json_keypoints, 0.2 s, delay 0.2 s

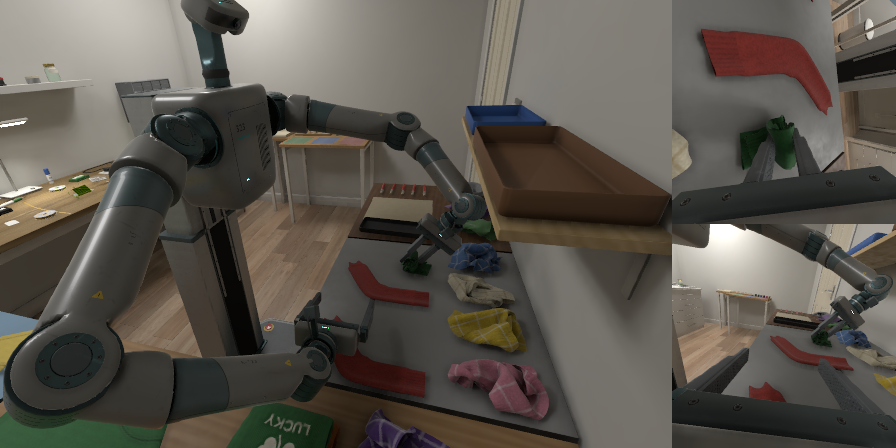R 409 -173 832, 0 98 -21, 100 0 0, 127. L 547 103 788, -59 4 -81, -80 5 59, 28. Camera 591 -769 1377, -27 85 -46, 96 28 -5
{"right": {"points": [409.7, -290.0, 856.6, 335.9, -172.8, 831.5, 483.0, -172.4, 832.1]}, "left": {"points": [617.4, 98.1, 885.2, 527.3, 104.1, 802.7, 565.9, 101.6, 774.3]}}

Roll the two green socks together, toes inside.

{"right": {"points": [409.6, -289.7, 856.8, 335.8, -172.5, 831.7, 482.9, -172.1, 832.3]}, "left": {"points": [620.1, 98.4, 881.6, 528.0, 104.7, 801.2, 566.0, 102.3, 771.9]}}
